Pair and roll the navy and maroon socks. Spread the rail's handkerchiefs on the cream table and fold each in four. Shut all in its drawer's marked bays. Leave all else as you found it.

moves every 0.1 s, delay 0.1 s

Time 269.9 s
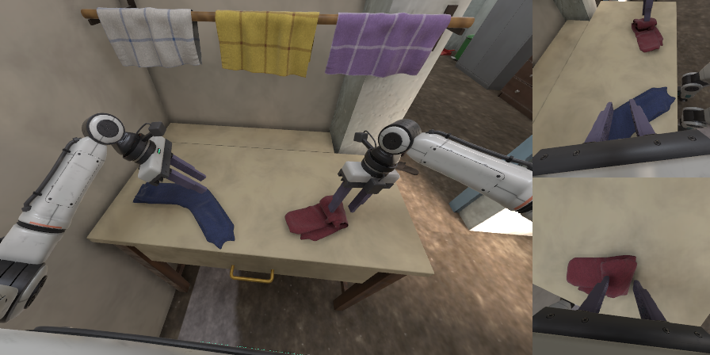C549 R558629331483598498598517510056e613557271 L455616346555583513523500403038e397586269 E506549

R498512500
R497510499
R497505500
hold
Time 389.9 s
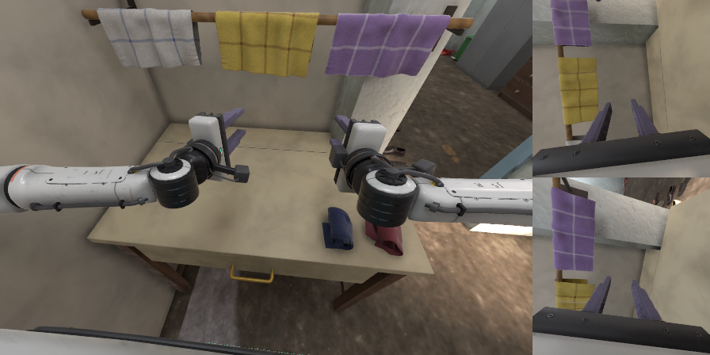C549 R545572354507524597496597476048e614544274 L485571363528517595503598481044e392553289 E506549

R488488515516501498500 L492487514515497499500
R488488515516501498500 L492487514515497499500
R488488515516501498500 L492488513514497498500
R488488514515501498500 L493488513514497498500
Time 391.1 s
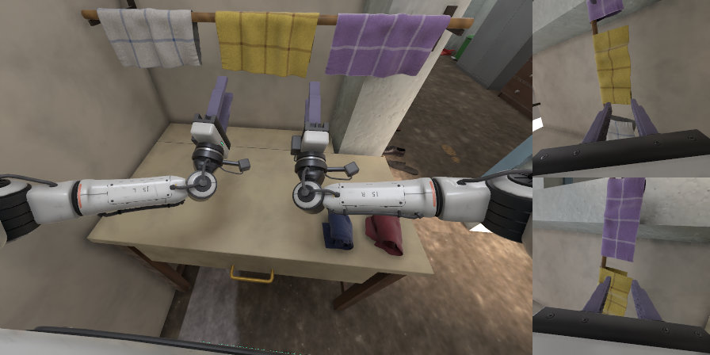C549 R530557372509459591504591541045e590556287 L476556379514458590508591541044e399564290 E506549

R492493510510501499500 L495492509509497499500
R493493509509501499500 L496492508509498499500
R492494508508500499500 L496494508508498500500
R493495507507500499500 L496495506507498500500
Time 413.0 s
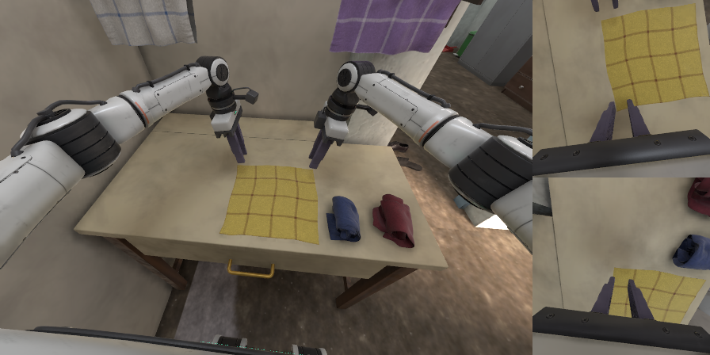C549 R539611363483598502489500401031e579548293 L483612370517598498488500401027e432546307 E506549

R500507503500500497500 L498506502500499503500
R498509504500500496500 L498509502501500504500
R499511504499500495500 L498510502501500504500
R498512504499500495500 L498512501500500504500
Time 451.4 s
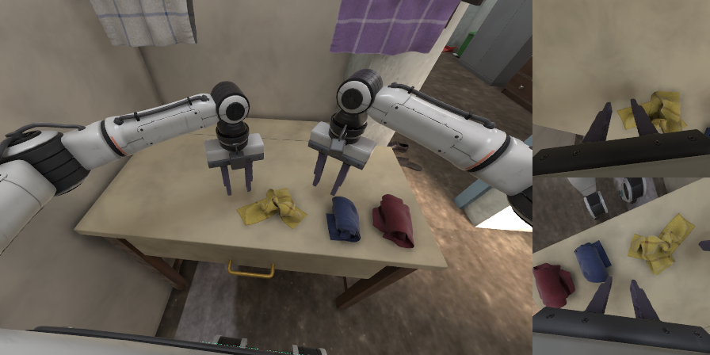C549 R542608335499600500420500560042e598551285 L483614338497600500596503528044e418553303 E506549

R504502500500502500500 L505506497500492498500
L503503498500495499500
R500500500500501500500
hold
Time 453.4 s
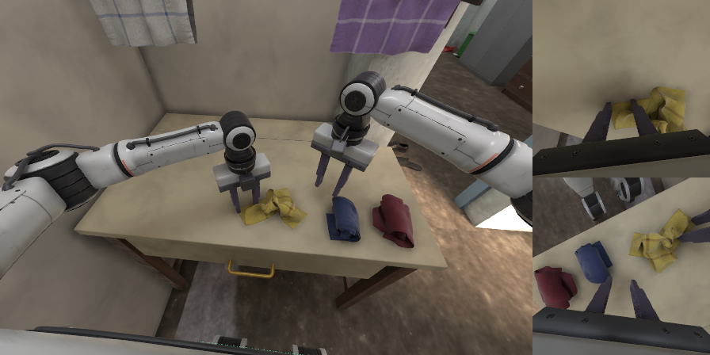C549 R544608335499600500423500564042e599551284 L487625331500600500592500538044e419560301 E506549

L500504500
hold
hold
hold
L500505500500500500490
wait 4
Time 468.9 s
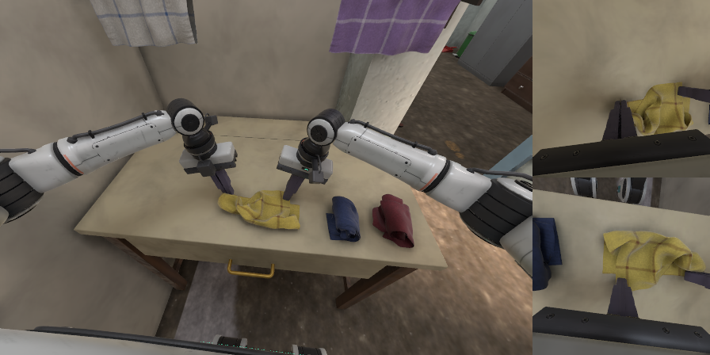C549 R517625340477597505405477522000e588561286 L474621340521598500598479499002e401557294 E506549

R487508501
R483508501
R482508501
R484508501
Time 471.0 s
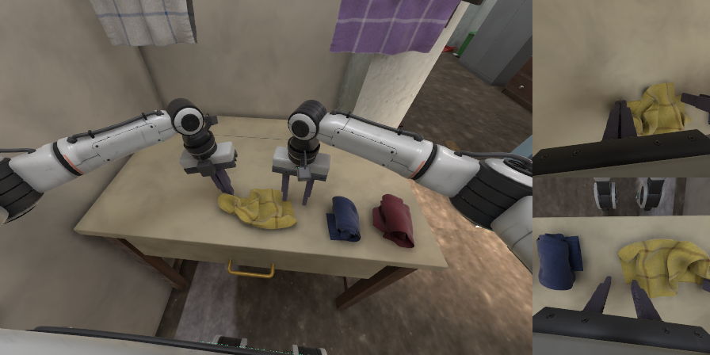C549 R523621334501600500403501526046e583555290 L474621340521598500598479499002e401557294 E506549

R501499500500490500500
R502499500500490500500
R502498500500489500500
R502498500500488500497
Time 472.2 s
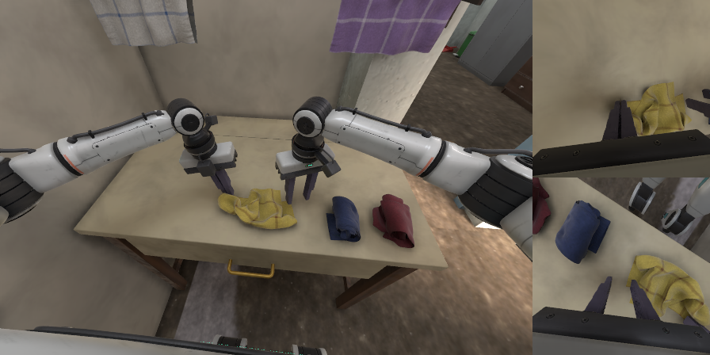C549 R524619334501600500405500470043e585553290 L474621340521598500598479499002e401557294 E506549

R500500500500483500500
R500500500500482501500e500495502
R500500500499482501500
R500500500500482500500
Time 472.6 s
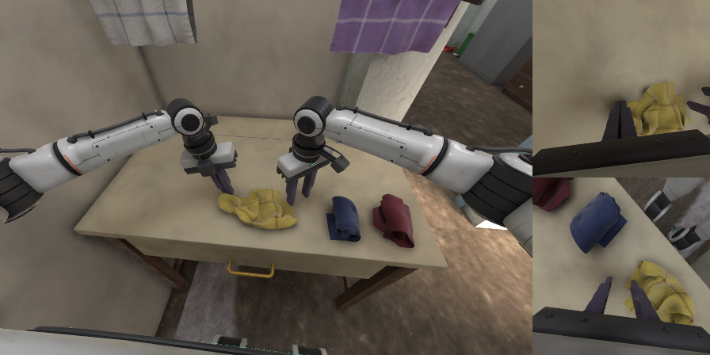C549 R525619334500600500416500445043e585552290 L474621340521598500598479499002e401557294 E506549

R499500499500482500500
R499500499500482500500
R498501500500481500500
R498501500500481500500
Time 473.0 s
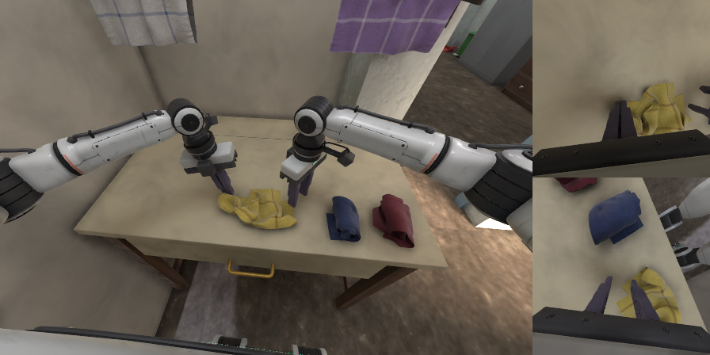C549 R525619334500600499434500424043e585551290 L474621340521598500598479499002e401557294 E506549

R498501499500481500500
R498502499500481500500
R497502499500482500500
R497502499500482500500
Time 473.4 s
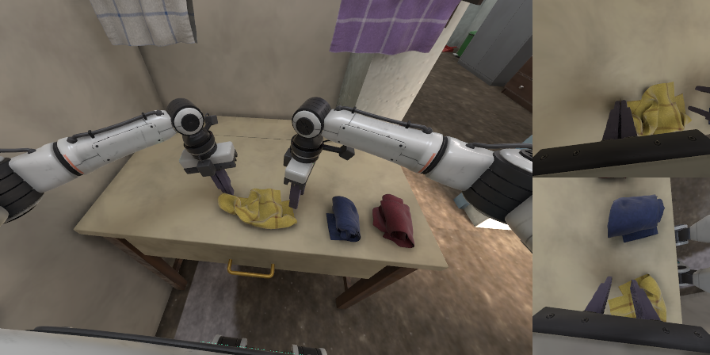C549 R524620334500600499460500409043e585551290 L474621340521598500598479499002e401557294 E506549

R498502499500482500500
R498502498500482500500
R498502498500482500500e500496501
R498502498500482500500
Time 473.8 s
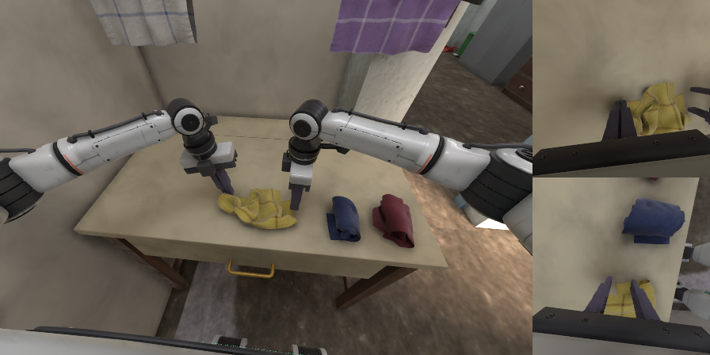C549 R522621333500600500487500401043e584551291 L474621340521598500598479499002e401557294 E506549

R497502498500485500500
R497503497500488500500
R497504495500493500500
R496504494
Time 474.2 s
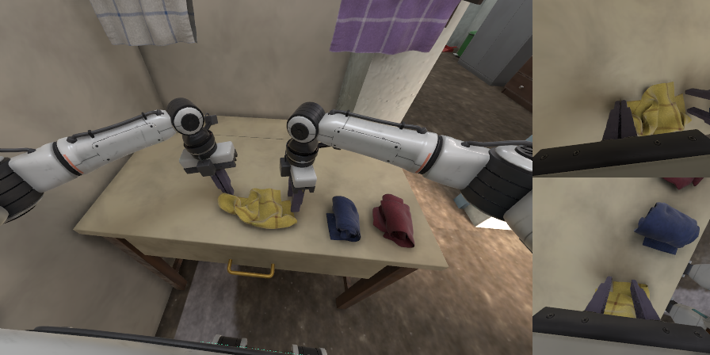C549 R521621332501600500510500401043e584550291 L474621340521598500598479499002e401557294 E506549

R497505495
R497505496
R499504498
R500503499
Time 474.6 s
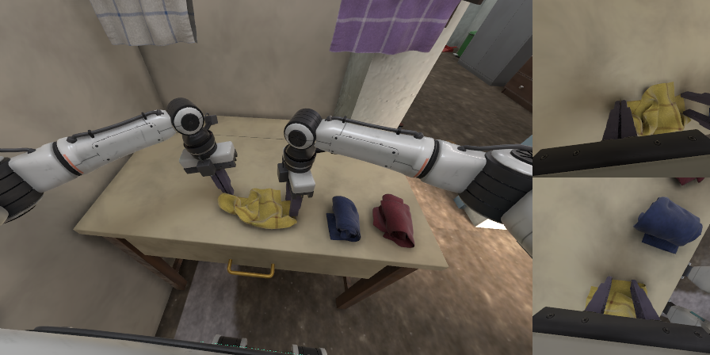C549 R520624330501600500512500401043e583551291 L474621340521598500598479499002e401557294 E506549

R500503500
R500502500
R500502500
R500502500500500500497
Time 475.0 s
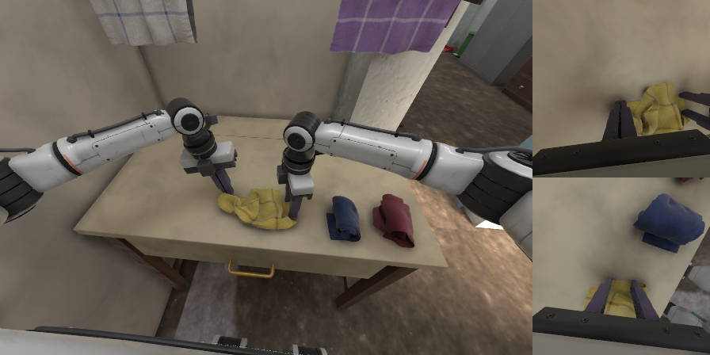C549 R520625330501600500512500401043e583552291 L474621340521598500598479499002e401557294 E506549

R500503500
hold
R500503500500500500496
hold
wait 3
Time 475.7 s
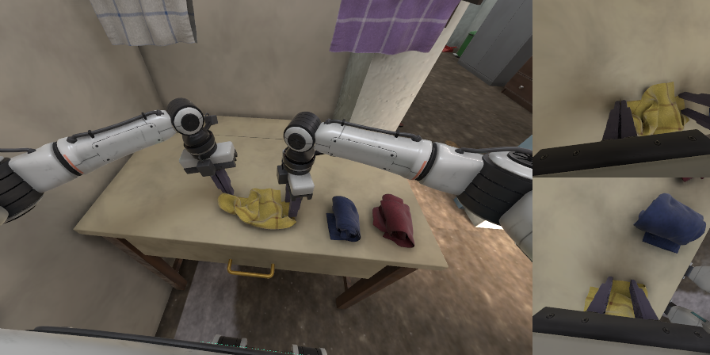C549 R520625330500600500512500401039e583552291 L474621340521598500598479499002e401557294 E506549

R500504499500500500503
R500504499500500500490
R500504499499500500490
R500504499499500500490
hold
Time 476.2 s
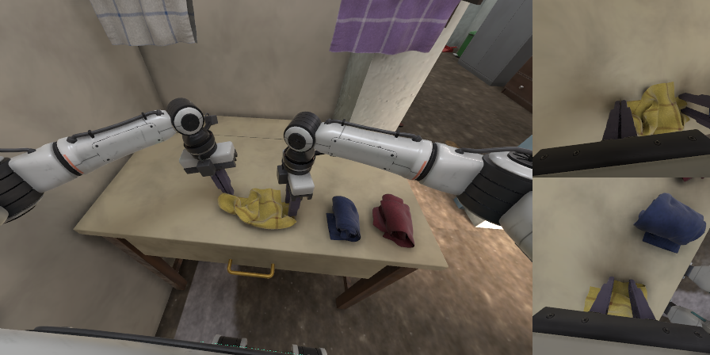C549 R520625330500600500512500401034e583552291 L474621340521598500598479499002e401557294 E506549

R501504499500500500490
hold
hold
hold
R501504500499500499490
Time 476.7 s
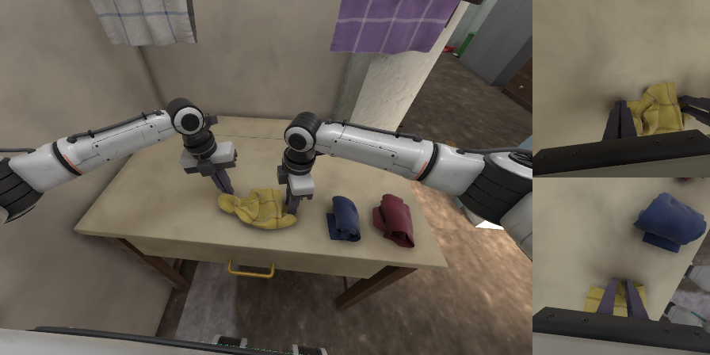C549 R520625330500600500512500401020e584552291 L474621340521598500598479499002e401557294 E506549

hold
hold
R501505499500501500495
R501505499500501500495
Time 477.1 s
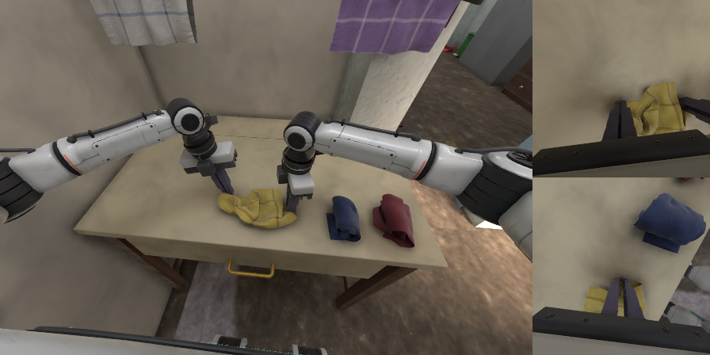C549 R520625330500600499512499401010e583552291 L474621340521598500598479499002e401557294 E506549

hold
hold
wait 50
R503498501501501500500 L501495501502500501500
R506491503503502501500 L502489502504500502500
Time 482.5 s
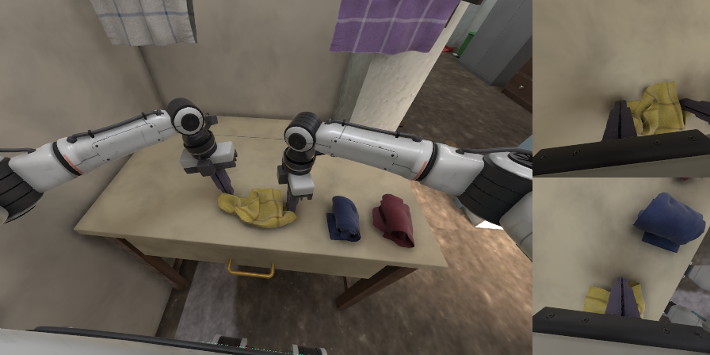C549 R520625330500600500511500401002e584552291 L474621340520598500598480499002e401557294 E506549

R507483504504503502500 L503484502505500504500
R507479504505503502500 L502482501505501504500
R508477504505504501500 L502480501506501504500
R507476503505504501500 L502478502507500505500
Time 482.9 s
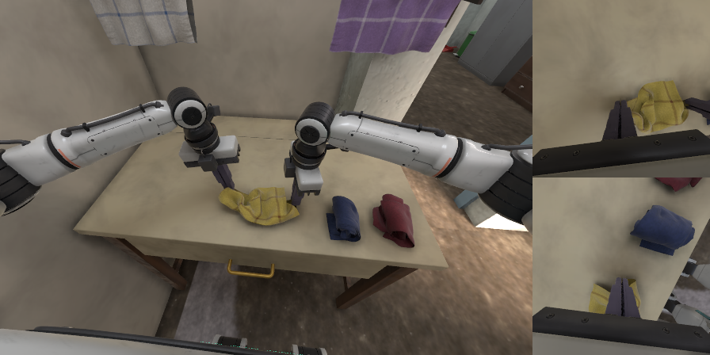C549 R523617331498600506507507400002e589550289 L475613341515599508599485497002e402554295 E506549

R506474502506504502500 L503475502507501504500
R506474501508504501500e514486496 L502473501507501502500e498485502
R505473501509504501500e512486496 L502470501508501501500
R504473501509504501500e511486496 L502469500509501500500
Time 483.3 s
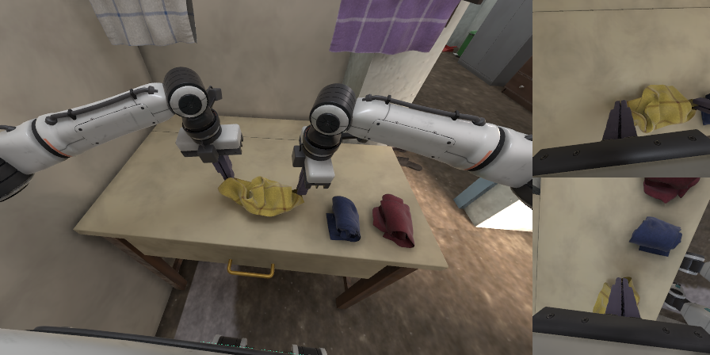C549 R526606332496598518500518402002e595545287 L476602341511598519599490494002e402549297 E506549

R504472502509504501500 L502467500509502500500
R504472501509504500500 L502466499509502501500
R504471501510504500500 L502466499510501501500
R503471501510504500500 L502467499510501500500
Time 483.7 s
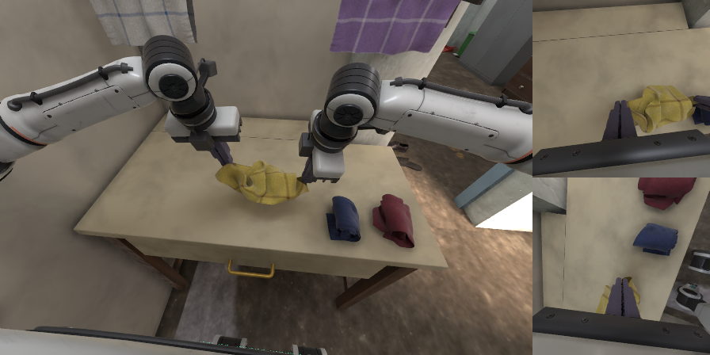C549 R527593332497595532494532405002e599539286 L477587341511594533599492491002e401543297 E506549

R503471501509503500500 L501467499509501500500
R503471500509502500500 L501467499508501500500
R502471499509501500500 L502468498507500499500
R502471499508500499500 L502470497507499499500
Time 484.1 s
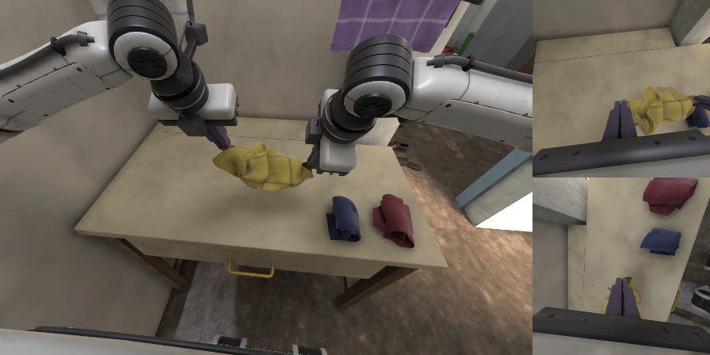C549 R529580333498589546490546412002e602534284 L478572341512588546599493489002e400537297 E506549

R502473499507500499500 L501472497507500500500
R501475499507500499500 L501473498507500500500e500486500
R501476498506500499500 L501476498506500499500e500486499
R500478498506500499500 L500478497505499499500
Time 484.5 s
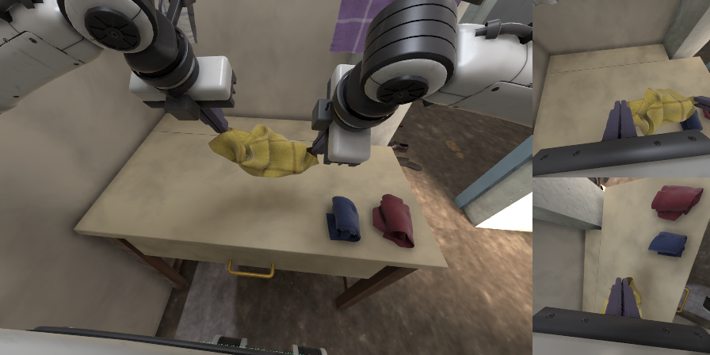C549 R529568332499583556491555417002e602528284 L479560339512583555599493488002e400532297 E506549

R501481499505500499500 L500480497505499499500
R500484499504500499500 L501483498504500500500
R500491499503500500500 L501490499503500500500
L500498500501500500500
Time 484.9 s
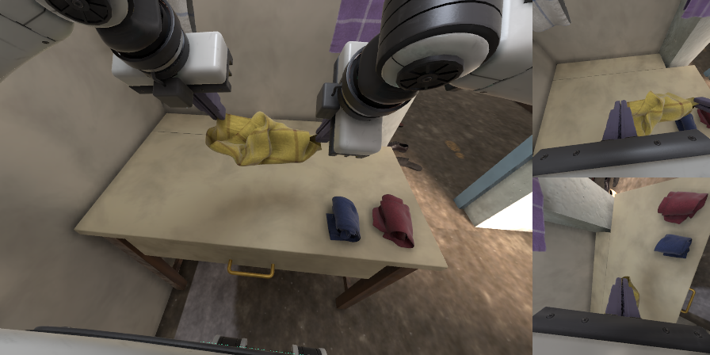C549 R529560331500579562492561421002e602524283 L479552338512579560599493489002e401528297 E506549

hold
R500500500
hold
hold
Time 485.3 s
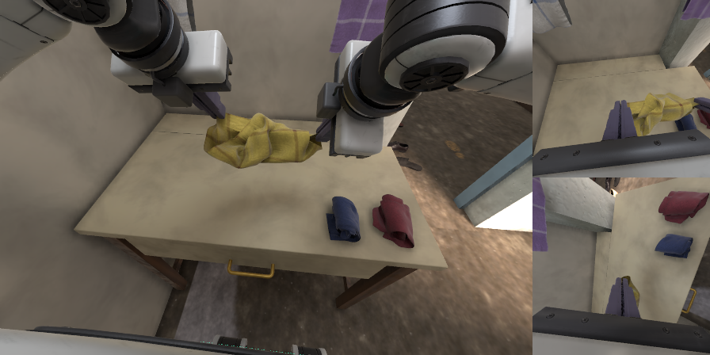C549 R530560331500579562491562422002e603524283 L479552338512578561599493489002e401527297 E506549

L500500500
hold
hold
hold
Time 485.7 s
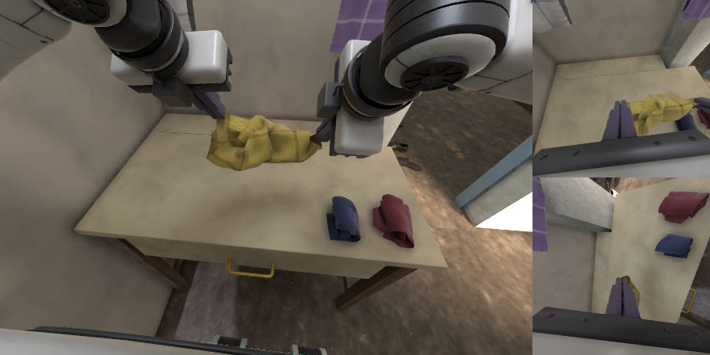C549 R530560331500579562491562422002e603524283 L479552338512579561599493489002e401527297 E506549

hold
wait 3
R500478496 L499478495e499478496
R499457491e497467494 L499456490e500459492
R498448487e496457490 L499447487e500451487
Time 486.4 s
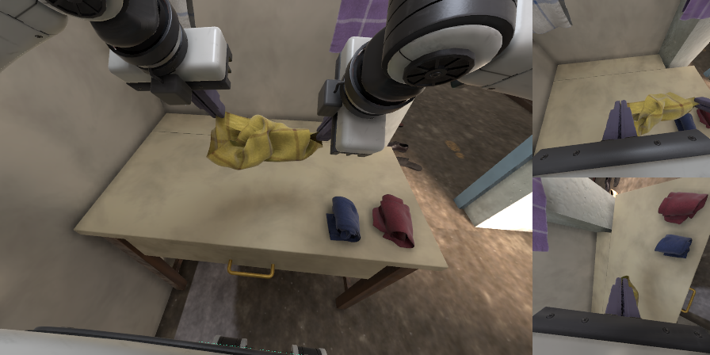C549 R530557330500579562492562422002e602522282 L479548337512578561599493489002e401524296 E506549

R499452489e496461489 L499453489e501458486
R500471494e497476492 L499471494e501477492
R500501504 L500501504e500499499
R503560536 L504560536e495533509
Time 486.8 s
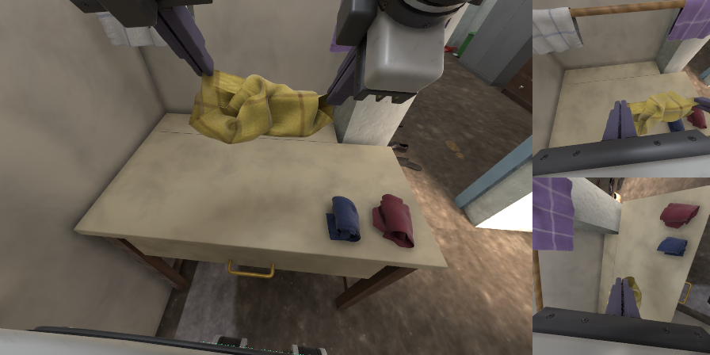C549 R529538326500579562491562422002e601506279 L478529333512579561599493489002e401507292 E506549

R507607565 L507607566e496556515
R508592574 L508592574
R508547564 L507547564
R505515537 L504514537
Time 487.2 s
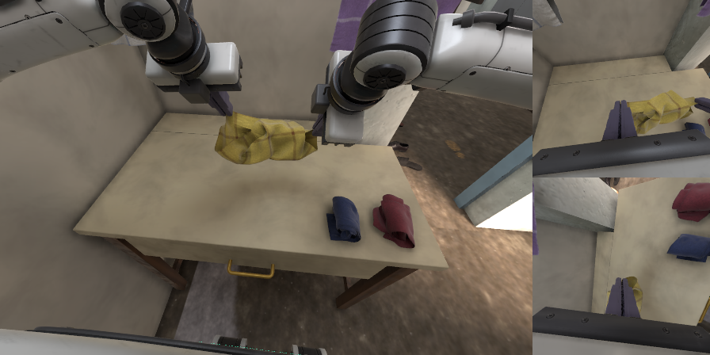C549 R531570348500579561491561421002e602525283 L481562355512579560599493489002e401523296 E506549

R502499511 L501498511
R498466488e500480497 L498466488
R496440472 L496440471
R496454460 L496455460e494477492
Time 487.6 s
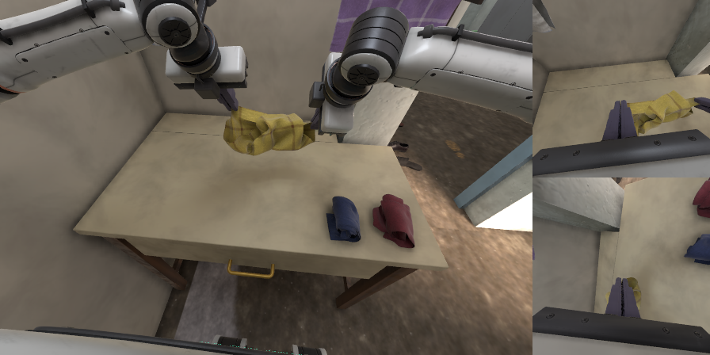C549 R532568356500579562491561421002e600524284 L481559363513578561599493489002e404524298 E506549

R496486457e506483492 L496487458e490488491
R496505462e505491494 L496505462
R497510467e503498497 L496509466
R498508480e502501499 L498508480
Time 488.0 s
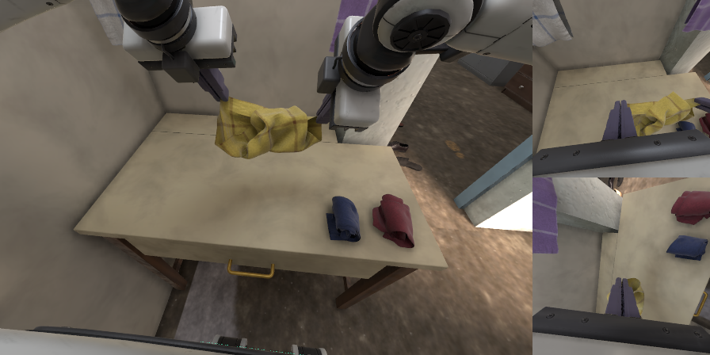C549 R530557339500578562492562422002e603516281 L480548346513578561599493489002e400517295 E506549

L500504494
L500502500
R500501500
hold
